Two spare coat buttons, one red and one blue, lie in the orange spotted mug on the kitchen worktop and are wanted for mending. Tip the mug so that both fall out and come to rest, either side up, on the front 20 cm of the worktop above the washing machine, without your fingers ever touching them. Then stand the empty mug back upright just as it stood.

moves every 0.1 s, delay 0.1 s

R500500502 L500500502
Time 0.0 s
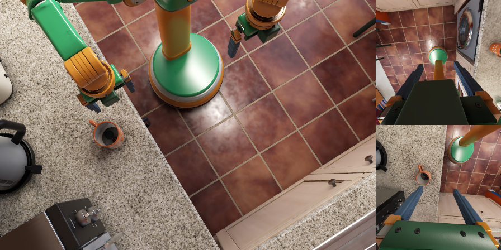C581 R457702298500600501585499552080e431651341 L532688327500600501415500448080e545646374

R500506499503500497500
R500515495508499492500
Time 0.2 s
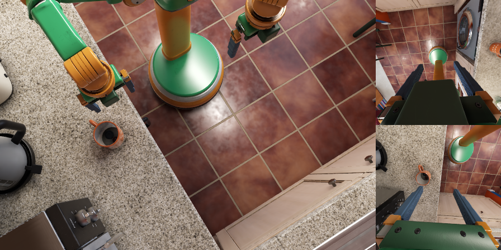C581 R457702298500600501585499552080e431651341 L532688327500600501415500448080e545646374

R503522490512503485500
R507524485515510479500
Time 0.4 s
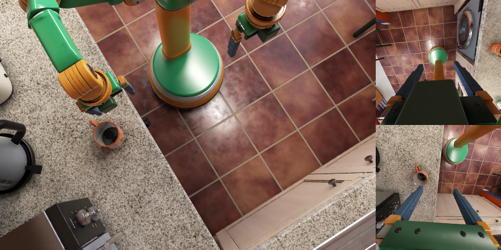C581 R457705297505600507585492552080e430654338 L532688327500600501415500448080e545646373

R512521483514516477500
R517515483510521477500
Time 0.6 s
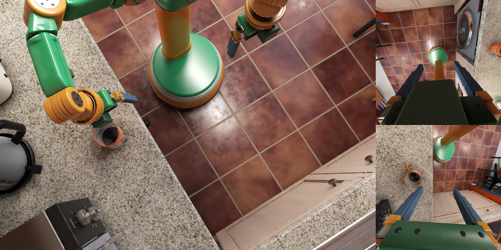C581 R459711293526595520585468541080e430659332 L531688327500600501415500448080e545646373

R518509485508524478500
R517505486508526479500
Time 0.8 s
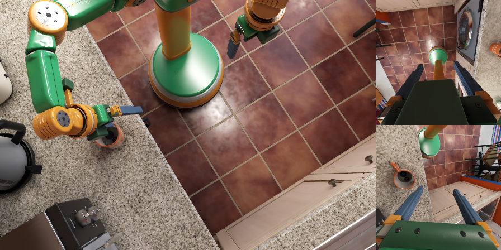C581 R461714290540589521585455529080e430664328 L531689327500600501415500448080e545646374

R513503487509526480500e488530501 L501500504
R509502488510527481500e485536503
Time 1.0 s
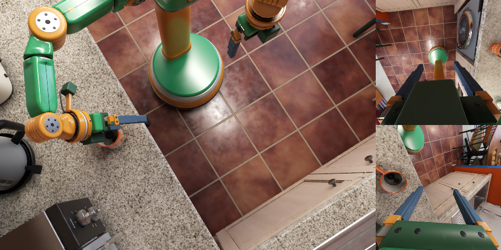C581 R466715286560578517578438505080e428669327 L531688327500600501415500448080e545645374

R505501491510524484500e485548505
R504501495509518488500e494557502 Le497504497
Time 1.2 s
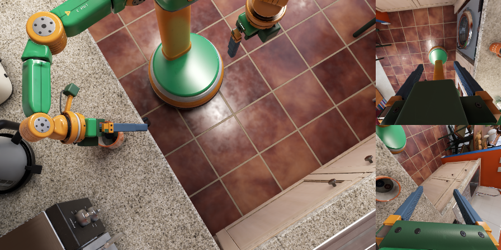C581 R467715283573568510568429485080e425677328 L532688327500600501415500448080e545646374

R502502498509517490500
R498504499511520489500
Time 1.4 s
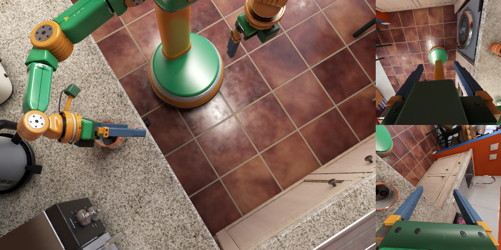C581 R468715281580560504559424472080e423689329 L531688327500600501415500448080e545646373

R492506501514523487500
R487508504516524486500e498531520
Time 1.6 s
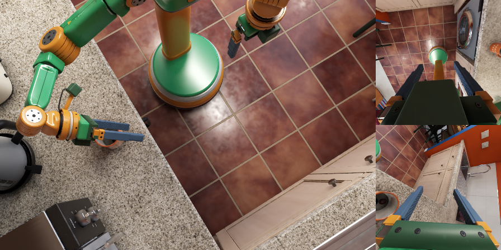C581 R466716280585553496546423456080e424699330 L532688327500600501415500448080e545646374

R483511506517525486500
R478514508517525485500
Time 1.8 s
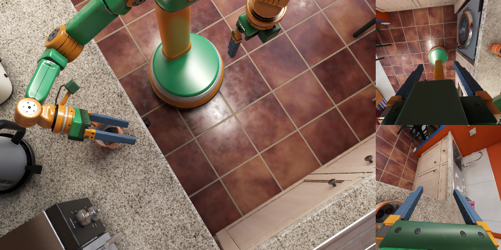C581 R463718281588545486528425440080e423706334 L532688327500600501415500448080e545646374

R476516510517525485500
R474518513518524485500
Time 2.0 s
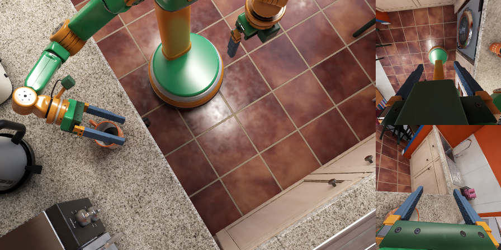C581 R458721282589537474507432427080e423713341 L531688327500600501415500448080e545645374

R471521516518523484500
R470523518518523484500
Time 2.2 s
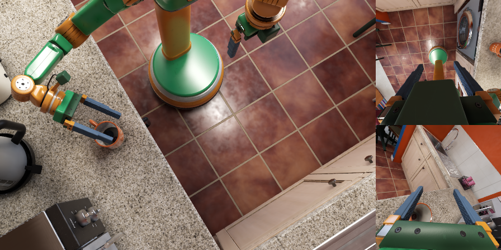C581 R451726285587531462486443419080e424719348 L531688327500600501415500448080e545646374

R468524520518523483500
R467525522518522483500
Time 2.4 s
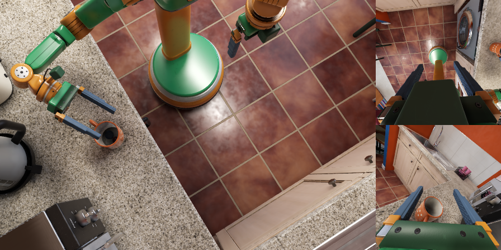C581 R446729287584527453469453417080e426723355 L532688327500600501415500448080e545646374

R468526523517521483500
R471524521515519484500
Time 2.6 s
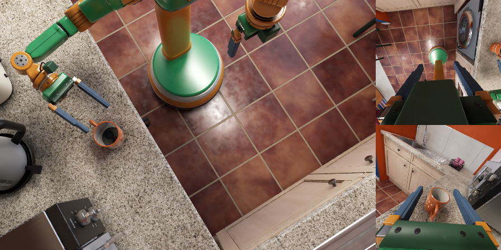C581 R437736293577523441446473420080e427725362 L531688327500600501415500448080e545646374

R476520519513516487500
R482515515510511490500
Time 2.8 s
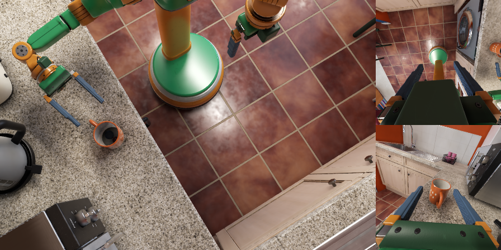C581 R432740296572521434436485425080e429726367 L531688327500600501415500448080e545646373

R489510510506507494500
R496504505503503498500
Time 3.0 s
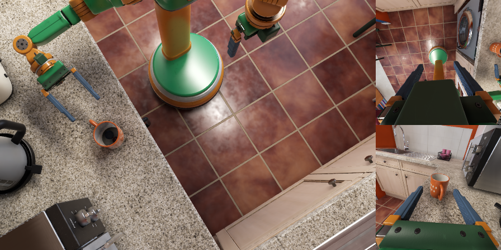C581 R427744300567520429427498431080e430727370 L531688327500600501415500448080e545646373

hold
hold
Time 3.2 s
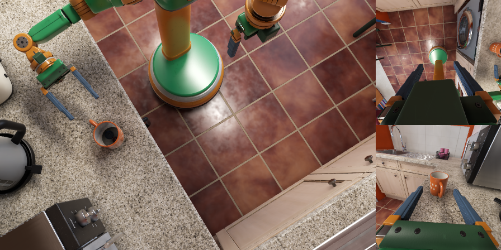C581 R426745301566521428426500433080e430727371 L531688327500600501415500448080e545646374

R501500501500500500500
R501502498500499500500
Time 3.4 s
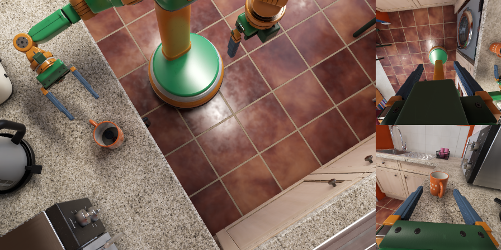C581 R426745301566521428426500432080e430727371 L531688327500600501415500448080e545646374

R503506492500497500500
R508510486500493500500
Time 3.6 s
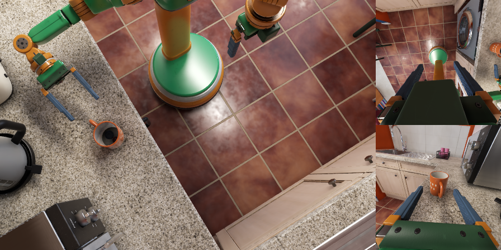C581 R426745300567521429427500432080e430726370 L532688327500600501415500448080e545646374

R513514482500488500500
R518514479500488501500
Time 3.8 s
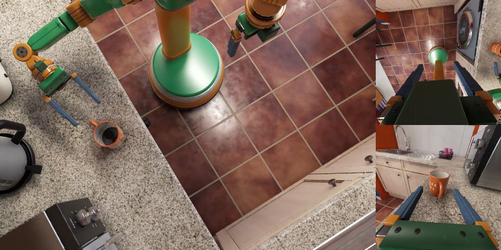C581 R428747297570520431430500429080e428726365 L531688328500600501415500448080e545646374

R523513477500492501500
R526511477
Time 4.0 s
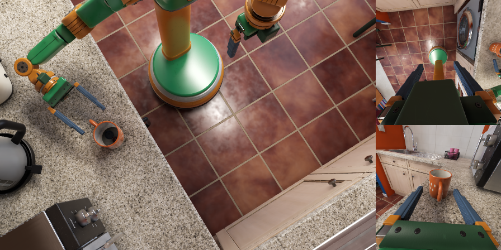C581 R431751292576520438437500422080e426724357 L531688327500600501415500448080e545646374

R525508480
R522506485
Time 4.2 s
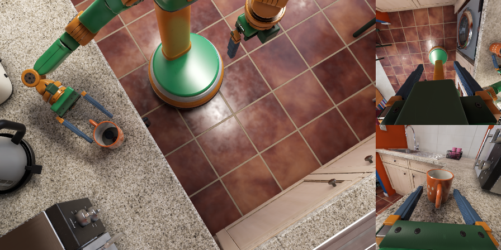C581 R438754286578520441440500420080e428725353 L531688327500600501415500448080e545646374

R518504489
R513503492
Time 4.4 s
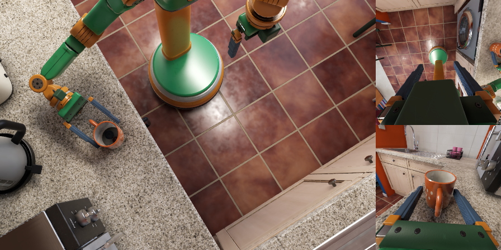C581 R443755283578520441440500420080e431727352 L532688327500600501415500448080e545646374

R508502495
R504501498
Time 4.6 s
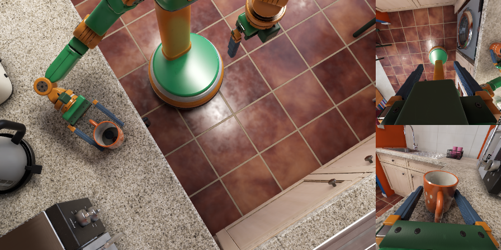C581 R445756281578521441439500421080e432728351 L532688327500600501415500448080e545646374

hold
hold
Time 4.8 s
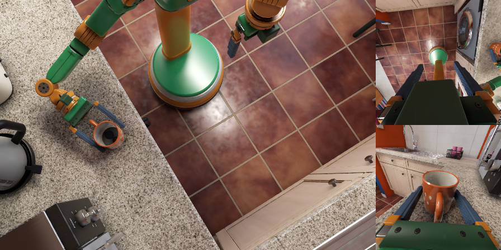C581 R445756280578520440439500421080e433729351 L531688327500600501415500448080e545646374

R501499502
R501499502500500500460
R501499501500500500460
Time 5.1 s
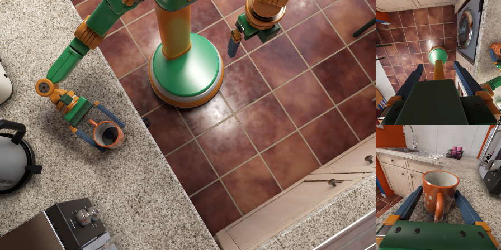C581 R445756280578521440439500421080e433729351 L532688327500600501415500448080e545646374

R501499501500500500460
R501499501500500500490
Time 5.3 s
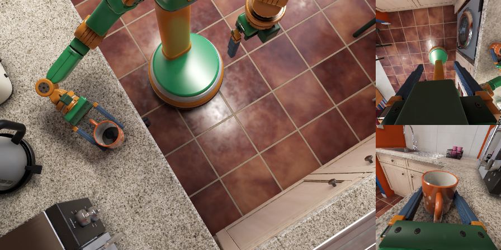C581 R445756280578521440439500421070e433729351 L531688327500600501415500448080e545646374

R501498501500500500490
R501494502499500501490
R501489502
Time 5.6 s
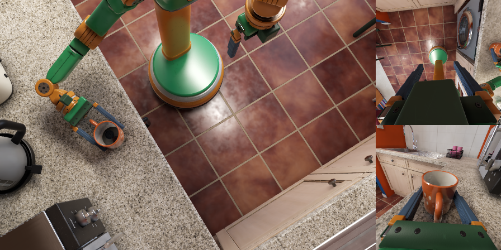C581 R445756280578521441439501421070e433729351 L531688327500600501415500448080e545646374

R500485502
R500485502500500499500
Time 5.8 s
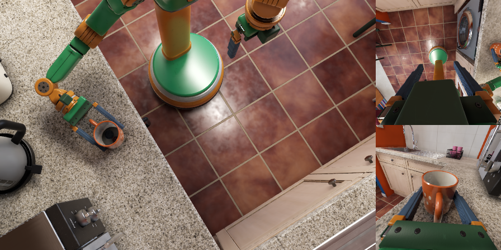C581 R446754280577521440439500421070e433729353 L531688327500600501415500448080e545646374

R501490502
hold
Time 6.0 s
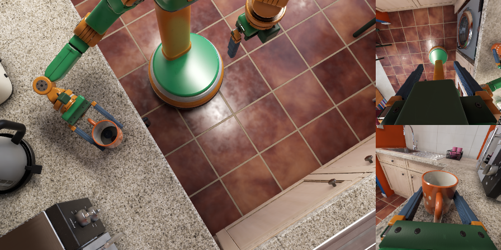C581 R445751280578521441439500421070e433729353 L532688327500600501415500448080e545646374

hold
hold
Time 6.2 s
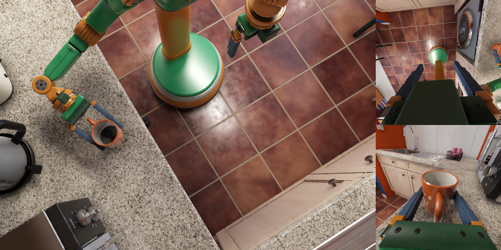C581 R445750280578521441439500421070e433729354 L531688327500600501415500448080e545646374

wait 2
R501498504
hold
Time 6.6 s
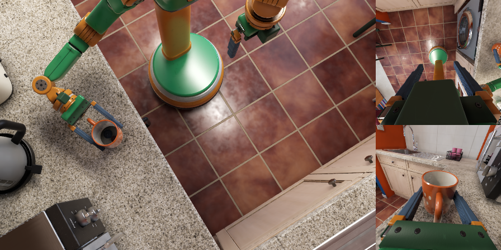C581 R445750280578521441439500421070e433729354 L531688327500600501415500448080e545646374

hold
hold
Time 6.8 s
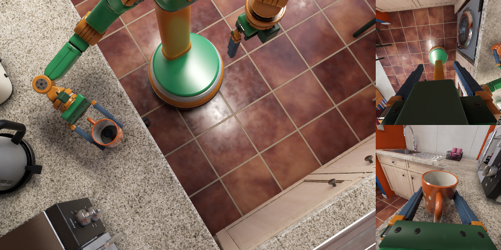C581 R446750281578521441439500421070e433729354 L531688327500600501415500448080e545646374

R500499500501501508500
R500500499502502516500
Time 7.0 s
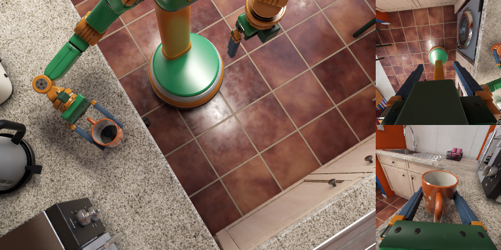C581 R446750281578521441439500421070e433729354 L531688327500600501415500448080e545646374

R500500496503503522500
R501500493504505526500
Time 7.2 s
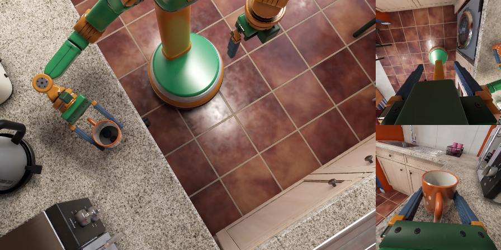C581 R445750280575528440439497421070e432729357 L531688327500600501415500448080e545646374

R501500489505507528500
R502500486506508528500
